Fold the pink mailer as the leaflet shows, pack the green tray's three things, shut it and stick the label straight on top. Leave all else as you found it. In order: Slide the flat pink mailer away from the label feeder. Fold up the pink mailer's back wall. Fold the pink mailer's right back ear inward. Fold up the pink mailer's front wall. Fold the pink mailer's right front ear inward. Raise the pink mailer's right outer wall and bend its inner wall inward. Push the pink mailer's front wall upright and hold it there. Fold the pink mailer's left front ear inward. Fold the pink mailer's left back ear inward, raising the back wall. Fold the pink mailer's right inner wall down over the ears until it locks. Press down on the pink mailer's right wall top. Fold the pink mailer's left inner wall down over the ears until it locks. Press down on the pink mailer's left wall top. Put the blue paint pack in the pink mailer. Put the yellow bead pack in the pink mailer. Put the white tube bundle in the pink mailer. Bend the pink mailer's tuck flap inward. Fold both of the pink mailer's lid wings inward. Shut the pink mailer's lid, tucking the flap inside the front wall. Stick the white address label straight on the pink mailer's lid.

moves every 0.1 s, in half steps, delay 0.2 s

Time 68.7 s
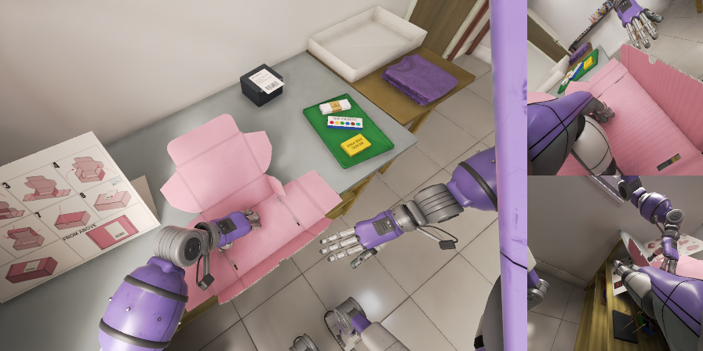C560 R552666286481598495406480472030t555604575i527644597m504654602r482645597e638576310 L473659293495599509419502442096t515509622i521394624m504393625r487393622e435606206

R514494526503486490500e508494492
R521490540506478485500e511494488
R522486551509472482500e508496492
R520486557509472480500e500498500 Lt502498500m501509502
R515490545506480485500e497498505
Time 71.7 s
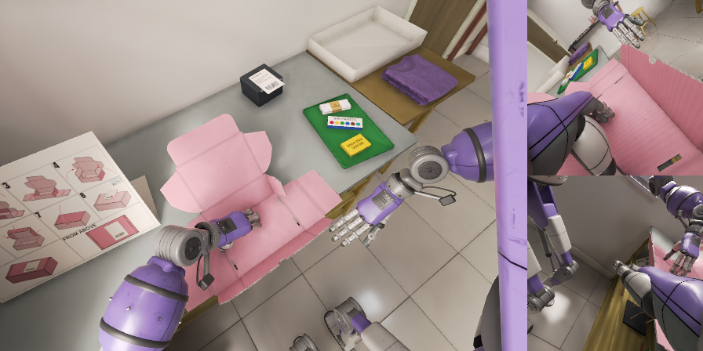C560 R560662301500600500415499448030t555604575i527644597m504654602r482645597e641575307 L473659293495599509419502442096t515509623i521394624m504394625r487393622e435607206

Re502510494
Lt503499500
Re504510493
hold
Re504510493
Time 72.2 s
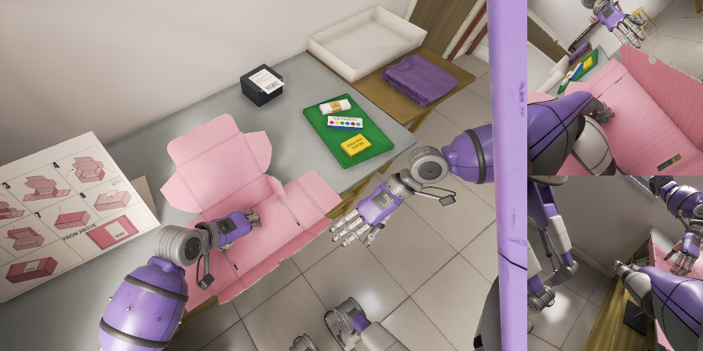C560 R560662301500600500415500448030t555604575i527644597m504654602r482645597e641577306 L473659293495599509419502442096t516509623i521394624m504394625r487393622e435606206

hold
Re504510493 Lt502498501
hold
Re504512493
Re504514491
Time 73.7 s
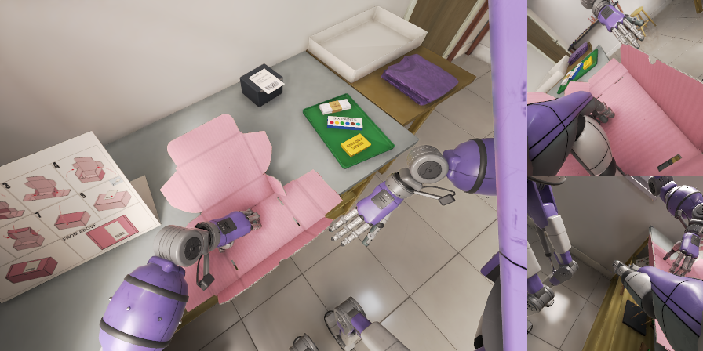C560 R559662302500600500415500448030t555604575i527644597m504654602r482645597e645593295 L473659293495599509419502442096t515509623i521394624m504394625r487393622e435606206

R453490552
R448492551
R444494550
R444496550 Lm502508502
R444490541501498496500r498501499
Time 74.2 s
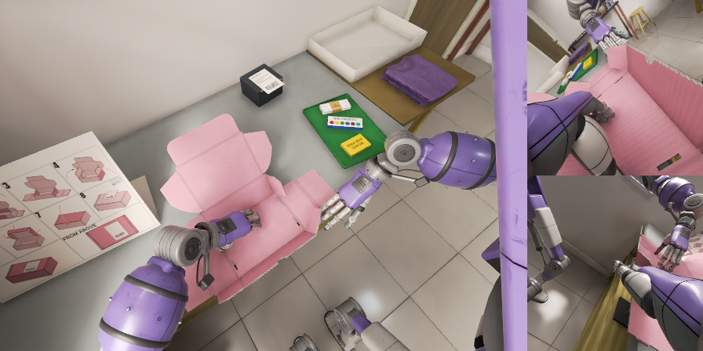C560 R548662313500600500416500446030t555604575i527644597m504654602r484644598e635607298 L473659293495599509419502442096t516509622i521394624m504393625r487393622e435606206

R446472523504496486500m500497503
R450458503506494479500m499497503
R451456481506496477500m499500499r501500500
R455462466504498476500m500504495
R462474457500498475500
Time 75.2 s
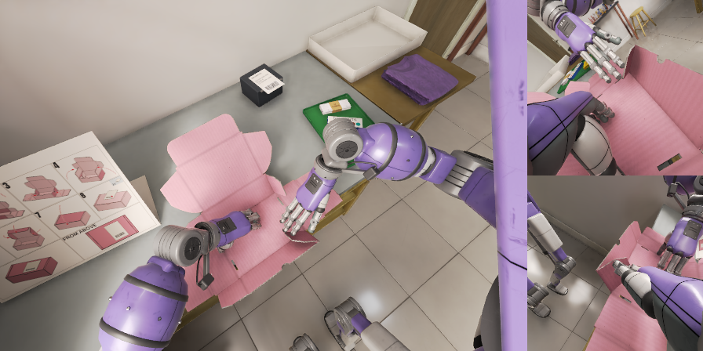C560 R527651307528596504422525443030t555604575i526643597m505654602r483645597e601617313 L473659293495599509419501442096t516509622i521394624m504393625r487393622e435606206

R506454510496506514500i501500500 Lm501509502
R514436518494512521500i501501499
R529456524492516523500i500500501
R541484527492520523500e580490471
R550500530494522521500e588492457
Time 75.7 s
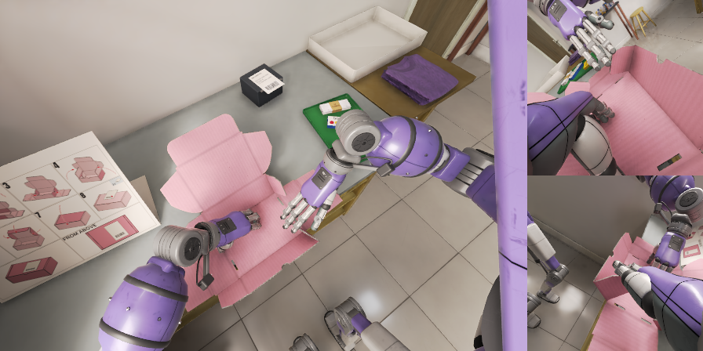C560 R529642307518598500416515447030t555604575i527644595m505654601r483645597e605616313 L473659293495599509419502442096t516509622i521394624m504394625r487393622e435606206

R559512521495520519500
R567520497496518515500
R571526475496516514500 Lt502498501
R567526466497514512500e595452429
R558526466497514510500e569480419
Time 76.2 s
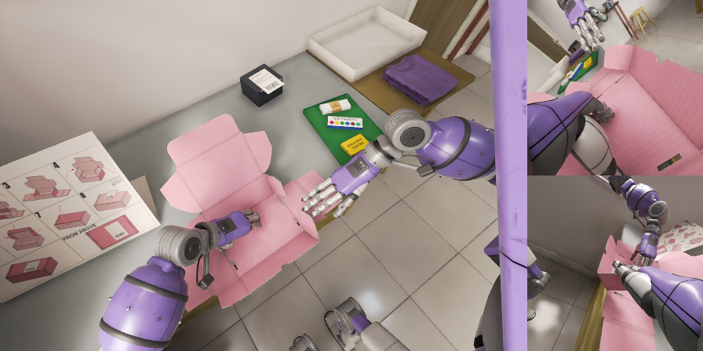C560 R544644310499600493407497463030t555604575i527644597m505654601r483645597e629611301 L473659293495599509419502442096t516509622i521394624m504394625r487393622e435606206

R561532472497516510500e551514391
R569552487500522515500e538532361 Lm501508502
R572570500502528517500
R564584500501530519500
R548588498504528517500
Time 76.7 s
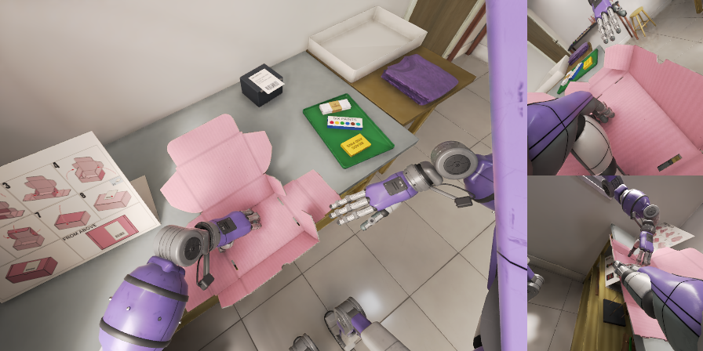C560 R561653304484599494404484480030t555604575i527644597m505654601r483645597e648608274 L473659293495599509419502442096t516509623i521394624m504394625r487393622e435607206

R521578497503520511500
R505570497500514506500 Lt503498500
R497562497498510506500
R491552504500508506500
R473528526
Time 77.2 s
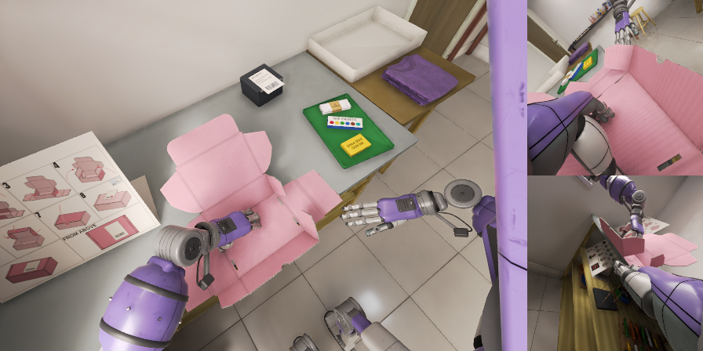C560 R568674304471596500404471499030t555604575i527644597m505654601r483645597e645616249 L473659293495599509419502442096t516509623i521394624m504394625r487393622e435607206

R464504542
R478472536499500496500
R493448521500498494500
R494434515500492494500r499500500
R485424517500486492500
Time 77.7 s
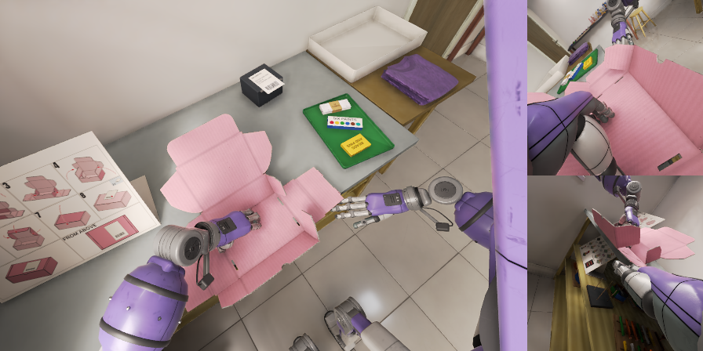C560 R563675310471596500404471501030t555604575i527644597m505654601r483645597e641621254 L473659293495599509419502442096t516509622i521394624m504394625r487393622e435606206

R469412523501478490500m499500500
R459410522501474490500
R456426518500476492500m498502498
R457446514500480492500
R458460512502480494500i500501499m499503497
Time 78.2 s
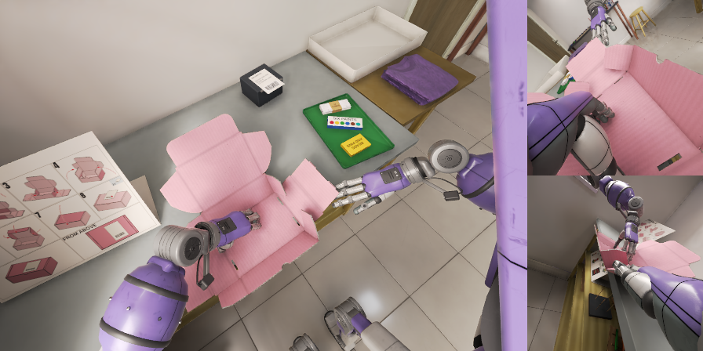C560 R557653315480598497404479484029t555604575i527644597m504652604r482645597e644614273 L473659293495599509419502442096t516509622i521394624m504394625r487393622e435606206

R458466512501482496500m500503496
R458468512502482494500i499500500 Lm502508502
R456472511502482494500i500500499m500503496
R450476510502480494500i500500499m500502497
R442480508502480494500i500499500 Lm503508502
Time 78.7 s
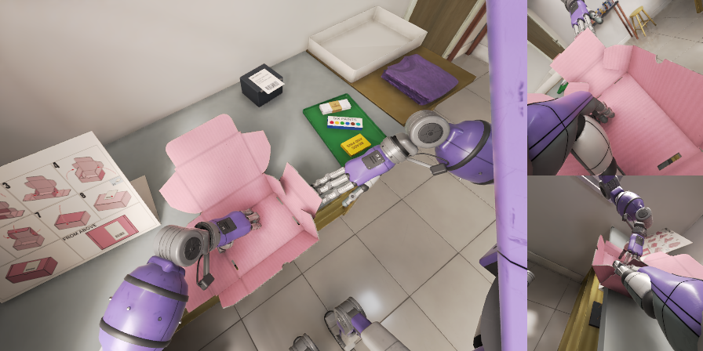C560 R546643318487599496407486466030t555604575i527644597m504653602r482645597e637610293 L473659293495599509419501442096t517509622i521394624m503394625r487393622e435606206

R426482506504476491500i500499501m501501498
R418486499507476487500m500501499 Lt501498501
R422496488510484484500m500501500
R450506487509494488500
R498504508499500502500
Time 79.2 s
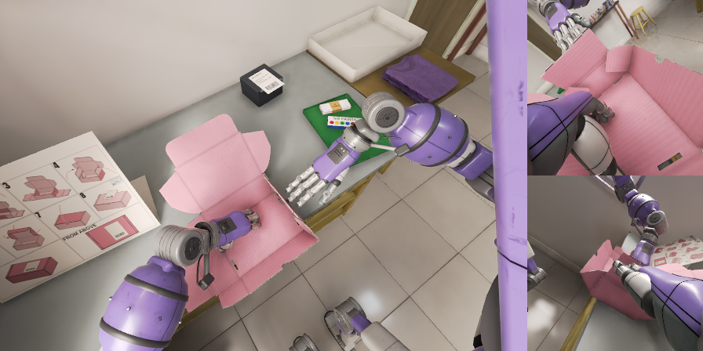C560 R529639319497600498415497447030t555604575i527643597m505654600r482645597e616614309 L473659293495599509419501442096t517509623i521394624m504394625r487393622e435606206

R545496534489502518500
R575492553485502525500
R582496556485500525500m499500500
R571508552486500523500e547494471 Lt500498500
R558520546486500523500m500499500
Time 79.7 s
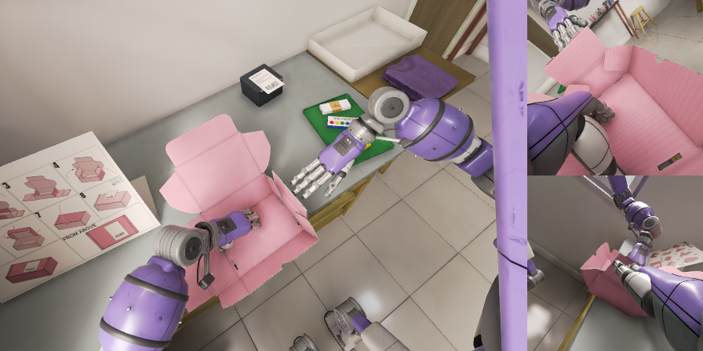C560 R536638325488599493416486447030t555604575i527643597m504654601r482645597e618613308 L473659293495599509419501441096t517509623i521394624m504394625r487393622e435606206

R549526542486500523500m500499501
R541530540486500521500
R534532538484500521500
R527530532487500517500e489506503
R514518516494500509500
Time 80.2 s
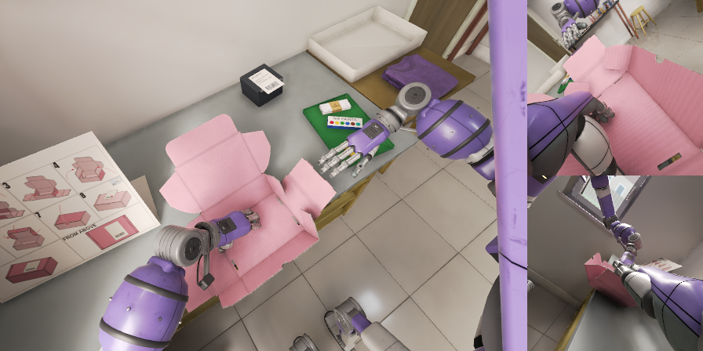C560 R549644336466592479423460451030t555604575i527643597m504654602r482645597e625614302 L473659293495599509419501441096t517509623i521394624m504393625r487393622e435606206

hold
hold
Lm503508502
R498500501500500500500t501500500
Rt513490505i499495506m500497503r500499501
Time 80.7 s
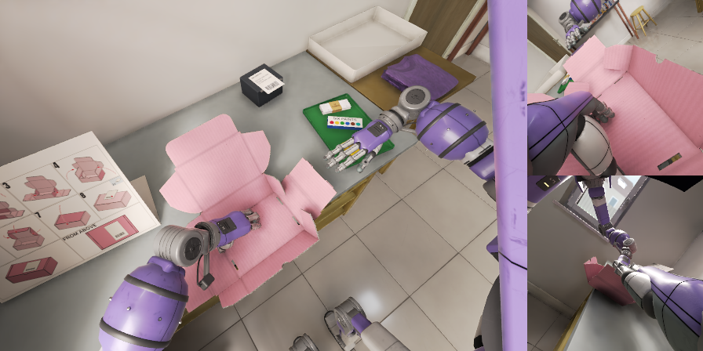C560 R552647338460588475425453453030t555604575i527643597m504653602r482645597e623615303 L473659293495599509419501441096t517509622i521394624m504394625r487393622e435606206

Rt523465522i497483516m500485512r501493507
Rt511435539i495475521m500470519r503485513 Lt499498500
Rt475414544i495469520m500466517r505470520
Rt445419529m500471510r504476515
Rt448448510m500482504r502484508 Lt499498501
Rt472473499r501489504
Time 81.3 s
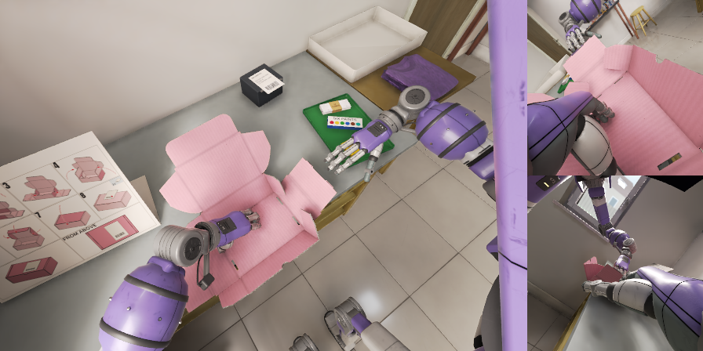C560 R552647338460588475426453453064t570542614i522618618m504625621r485628612e623615303 L473659293495599509419501441096t517509622i521394624m504393625r487393622e435606206

Rt490489497
Rt494496498
hold
Rt497500500 Lm503508503
hold
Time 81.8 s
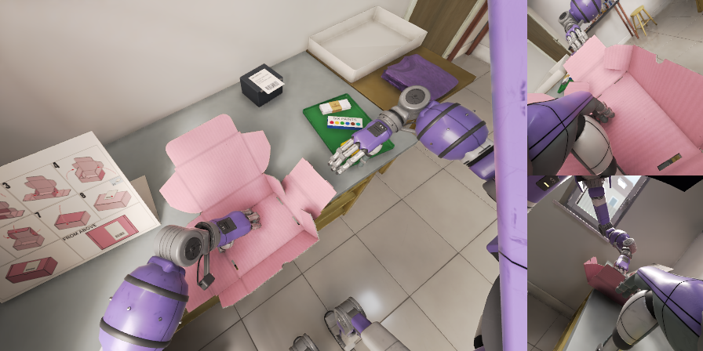C560 R552647338460588475425453453096t518488623i521606624m504607625r488607621e623615303 L473659293495599509419501441096t516509623i521394624m504394625r487393622e435606206

hold
hold
Lt498498500
Lm503508502
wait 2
R470472480509504488500
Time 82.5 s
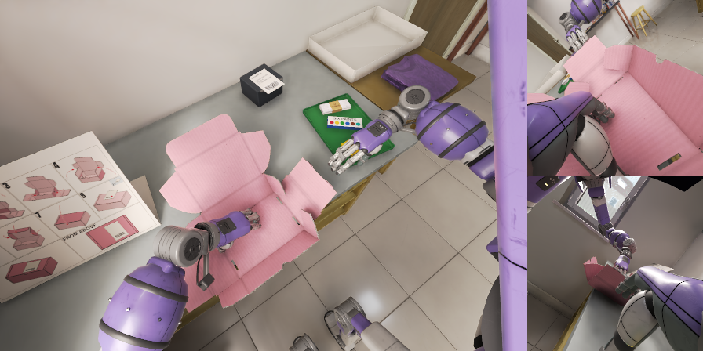C560 R552647338460588475425453453096t515488623i521606624m504607625r488607622e623615303 L473659293495599509419502441096t516509623i521394624m504393626r487393622e435606206

R439444455517508475500
R428434444520508472500 Lm503508501
R431440447520508472500
R438450451520510472500
R440462451520510472500
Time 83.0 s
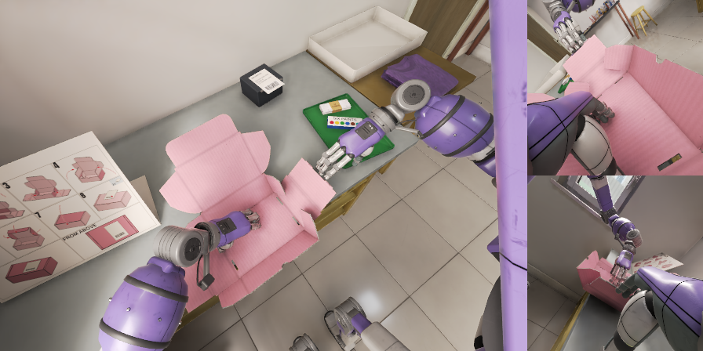C560 R541636330475596488417472452096t515488623i521606624m504607625r488607622e626611304 L473659293495599509419502441096t515509623i521394624m504394625r487393622e435606206

R444474454518510470500
R449486456518512470500i500498501
R459498460513518474500i501497501
R464504462509524482500i501496501
R473506460505528487500i501496501 Lm503507503
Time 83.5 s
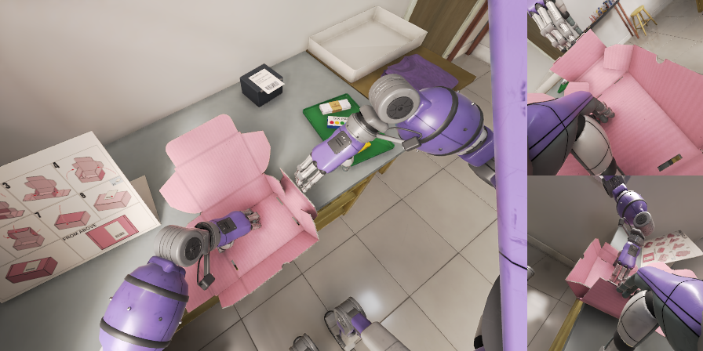C560 R527627319500600506409502459096t515488623i520608623m504607625r488607622e615608314 L473659293495599509419501441096t516509622i521394624m504394625r487393622e435606206

R478508457504528486500i501496501
R483508454502528486500i501495502
R485510453502528484500i502495502
R490510452502528484500i502492502
R490516450500528485500i503492502
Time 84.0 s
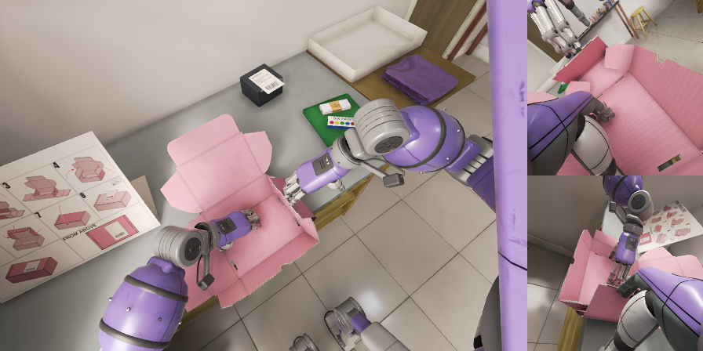C560 R522628308513599508402515484096t515488623i519606624m504607625r488607622e604611317 L473659293495599509419502441096t515509623i521394624m506393625r487393622e435606206

R483532446499530487500i504491503e452510502 Lm500508502
R472552439497530487500i504490503e447516497 Lm497509502
R470564441497530487500i504486504e444518492 Lt502499500
R471570445496530484500i505483505e446524484 Lm495509502
R474572456496532484500i502490503m501500501e453534473 L495522497t503499500m496509502
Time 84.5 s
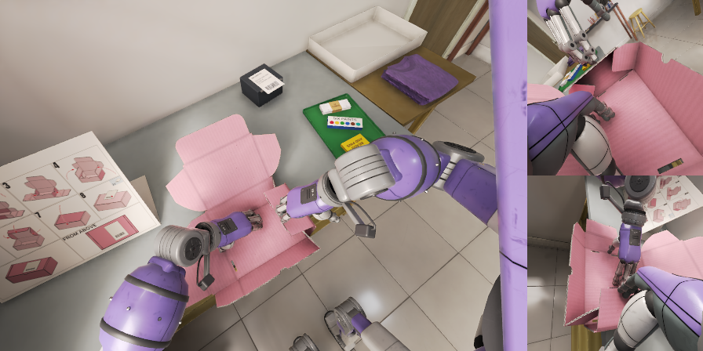C560 R516635294524597503404523513096t515488623i519609623m503606624r488607622e591614317 L474659293496600509418502442096t514508623i522394624m509393625r487393622e435606206

R477568463497530489500i500507499m501496502e463538468 Lt503500501
R485556478499526502500i499511497 Lm497508503
R493540494505520514500i499509497m500499500 Lt503500501m497507503
R501530502508518518500r499496502
R503528505510518519500r498496502 Lt503500500m498506502
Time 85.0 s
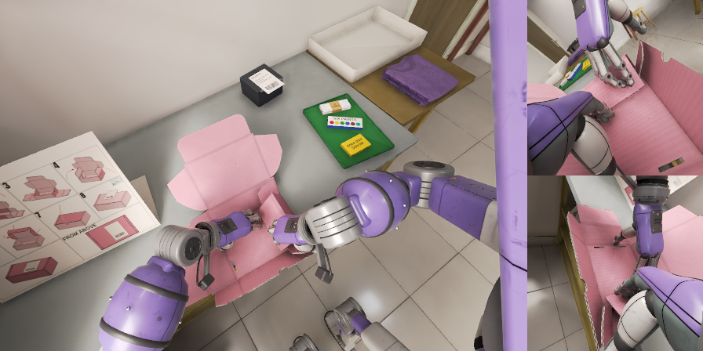C560 R510650284526596495411526537096t515488623i522601626m504606626r489610620e582622311 L473659293495600509418501442096t515507623i521394624m505395625r487393622e435606206

R504530507511518519500r497495502
R506534510511518519500e549522469 Lm498505502
R508536510513514522500r496494502 Lt503500500
R510538509514512524500r496493502
R508532508516510527500r495493502 Lm500506501
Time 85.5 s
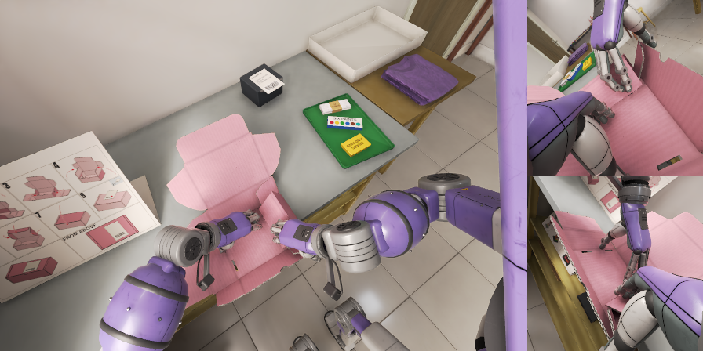C560 R510655285504600504414502551096t515488623i521601626m504606625r491610620e592627305 L473659293495599509418501442096t516508623i521394624m502394626r487393622e435606206

R503522511516510527500r496494502
R495510519512506518500 Lm501505501
R486504529503502503500t499501500
R481496541496502493500r500499501 Lt501499500
R478492544491502485500t499504501 Lm503504502
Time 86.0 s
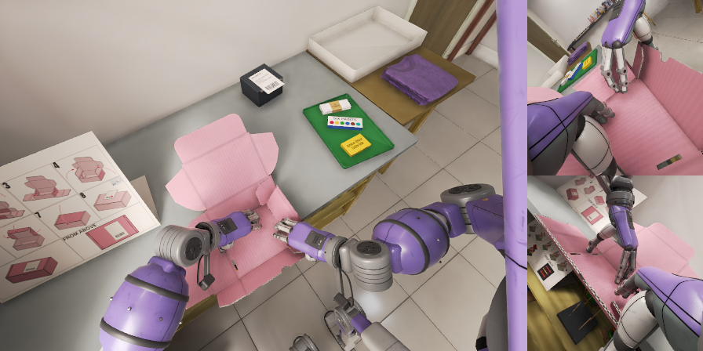C560 R509659287484597517419477554096t516485622i521601626m504606625r485603623e605629299 L473659293495599509419501442096t517508623i521394624m501395625r487393622e435606206

R478498546487502478500r501501500
R480508544482504473500t499505502r501501499e449484536 Lm504504502
R488514530484504475500r501502499
R497516510488502482500r501502499 Lm505504502
R500518500492500492500t500503501r501502499
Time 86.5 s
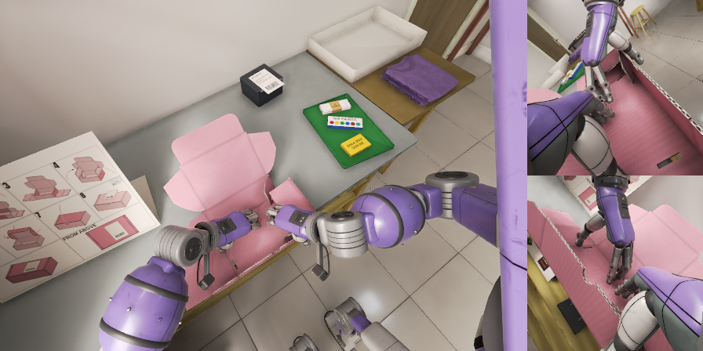C560 R505657297501600506418497557096t515487623i521601626m504606625r487604623e596626306 L473659293495599509419501441096t518508623i521394624m501395625r487393622e435606206

R499518502493500494500 Lt499499500m506503502
R499524504492500492500i500505499
R499528504492500490500i500506498 Lm507503502
R501528504492500490500m501499502 Lt499499501
R501528504t500503501i500503499m502499503 Lt499499501m507503502
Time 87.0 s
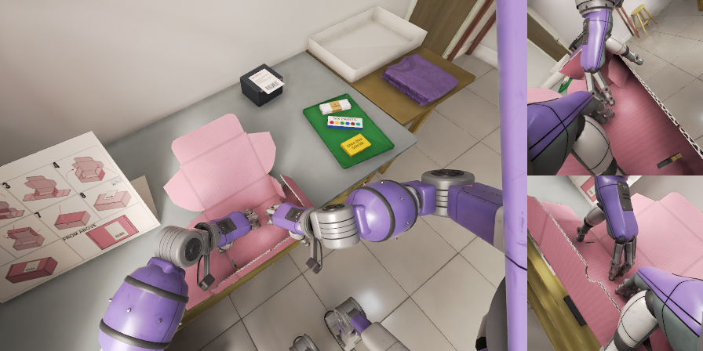C560 R505659296505600501418503558096t515488623i521604625m503607623r488606621e593625307 L473659293495599509419501441096t517508622i521394624m502394625r487393622e435606206

Ri500499500
hold
Rm502499503
Rt501503500 Lm503504501
Rm503500503 L499514496m502504501
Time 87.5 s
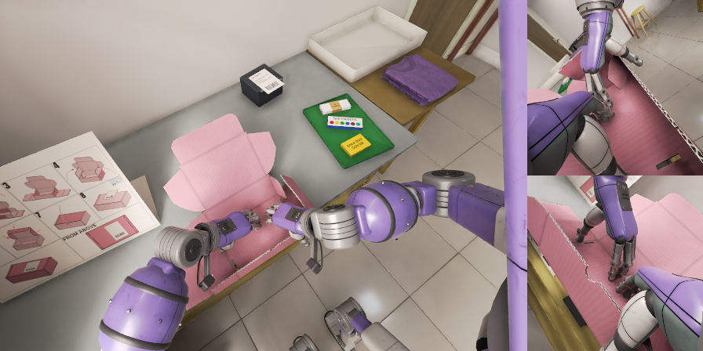C560 R505659296504600502418502558096t515488623i521606624m503606624r488606621e593625307 L473659293495599509419502441096t516508623i521394624m506393626r487393622e435606206

L499498496t500499500
Rt500499500 L493468496493504502500t500501500m501504501
Rt499500500 L481432495496506499500t499504500
L466418487497504497500m497498499
Rm502503502 L450428477t500503500m497497499
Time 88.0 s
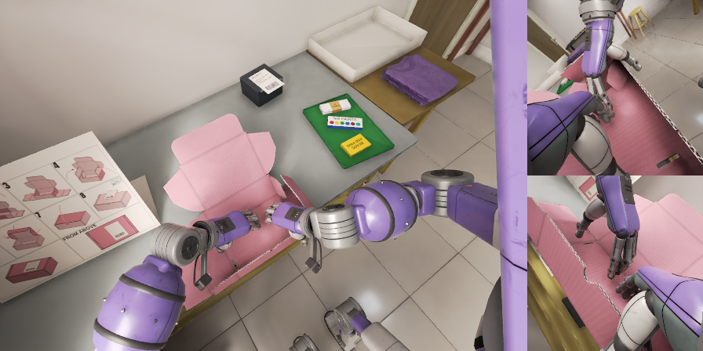C560 R505658297504600502419502558096t516489623i521606624m504604625r488606621e593626307 L472654292495600507418500442096t516508623i521394624m508397626r487393622e434605206

Rt500502500 L435448471m497497499
Rt500502500m502504502 L424464466
Rt500502500 L412478465499502498500
Rt499502501 L409496470497502497500
Rm502505502 L403506477495502497500
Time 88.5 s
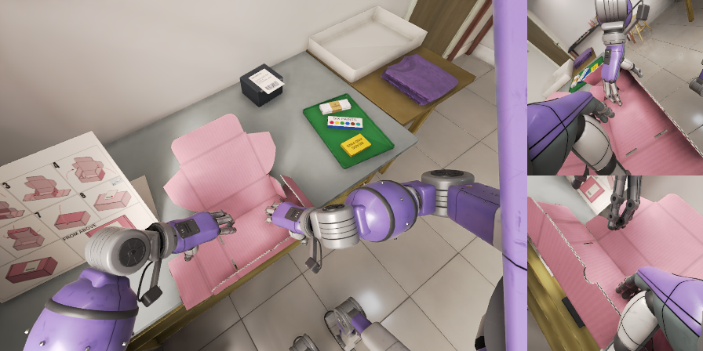C560 R505658297504600502419502558096t516492623i521606624m504605625r488606621e593625307 L456638284496600506417500444096t516512623i521394624m504394625r487393622e430595199

L396510486493504496500e496488507
Rm502504502 L400510497492504498500
Rt499500500 L406512505494502498500
Rm502498502 L418524514494502498500
L428536523
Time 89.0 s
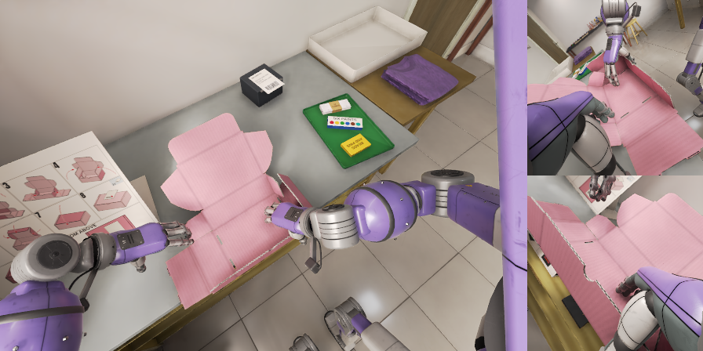C560 R505659297504600502419502558096t516493624i521606624m504611625r488606621e593625307 L431639279499600502416500446096t516512623i521394624m504394625r487393622e429592197

Rm502496502 L438556533
Rm502495502 L441574543
Rm501494502 L459564537
Rm501493502 L480536520
Rm501493502 L494510507
